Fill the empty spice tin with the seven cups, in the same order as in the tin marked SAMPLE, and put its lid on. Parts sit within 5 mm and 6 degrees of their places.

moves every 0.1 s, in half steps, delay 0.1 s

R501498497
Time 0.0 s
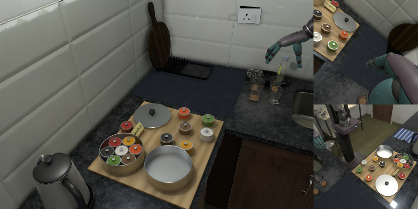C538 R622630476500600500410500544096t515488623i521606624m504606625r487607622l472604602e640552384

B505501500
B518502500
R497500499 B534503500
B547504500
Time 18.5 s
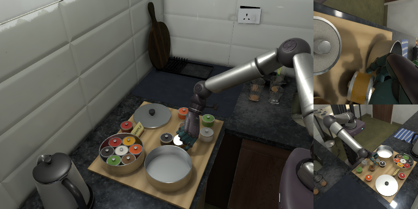C538 R517700441440579505517519403052t515501624i515592625m506543574r490540566l479539559e610602442

hold
Rt500506500i500495500
Rt500505500i500495500
Rt500505500i500495500
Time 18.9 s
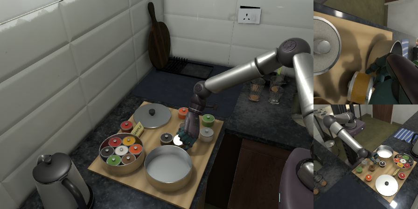C538 R517700441440580505517519403044t515507624i515587625m506543574r490540566l479539559e610602442

Rt500505500i500495500
Rt500504500i500495500
Rt500503500i500495500
Rt500501500i500498500
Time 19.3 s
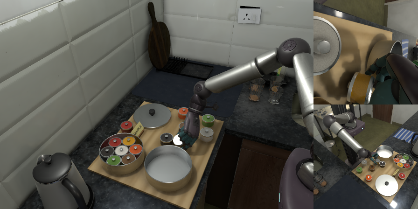C538 R517700441440580505517519403036t515511624i515581625m506543574r490540566l479539559e610602442

Rt500505500i500494500m500500499r500500499l500500499
Rt500510499i501490499m500500497r500500497l501500497
Rt501512499i501489499
Rt501513499i501488499m500500497r500500497
Rm500500497r500500497l501500498
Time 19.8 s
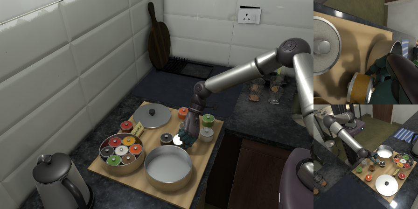C538 R517700441440580505517519403034t515512624i515580625m506543571r491540563l479539557e610602442

Rm500500497l500500498
R502496499m500500497r500500497l500500498e508508503
R504492498m500500497r500500497l500500498e514510504
R505488497e518510504
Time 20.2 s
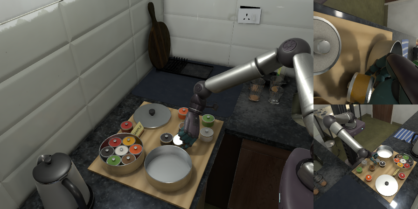C538 R518700441440580505517519403034t515513624i515580625m507544568r491540560l479539554e611603442

R504484495m500500497r499501498l500501498e514504501
R505482497499502498500
R504480495497506495500
R504476495492514489500m500501498r500501499l500501499
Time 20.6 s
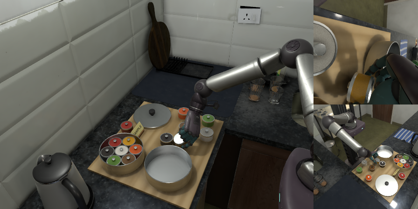C538 R518698441440580505516519403034t515513624i515580625m507544565r490540558l479540552e613604443

R506476495488520481500
R506474495482526475500
R508474494482528471500r500501499l500501499
R511476490480532470500
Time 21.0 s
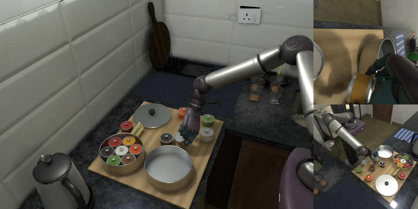C538 R519694440450586506506510401035t515513624i515580625m507545563r490541557l478541551e612600441

R514478488481532469500
R518480486480532470500r500501499
R519484485481532469500
R521490484480532470500
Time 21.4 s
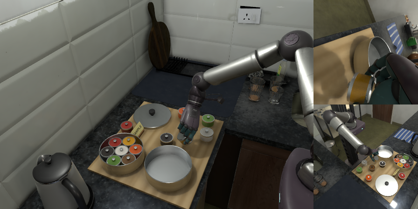C538 R522691439467594503489500401035t515513624i515580625m507545563r490542556l478542551e609595439

R521492484481532469500
R523494483480532470500
R523496483481532469500
R523498483480532470500
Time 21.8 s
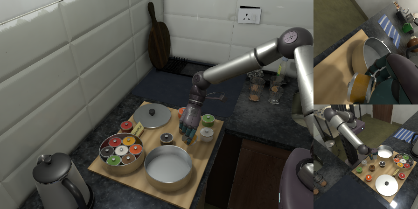C538 R526690436485599497470492405035t515513624i515580625m507545563r490543556l478542551e606591437

R523498483481530469500
R524500485480532470500
R524500485480532470500
R524504485479532468500
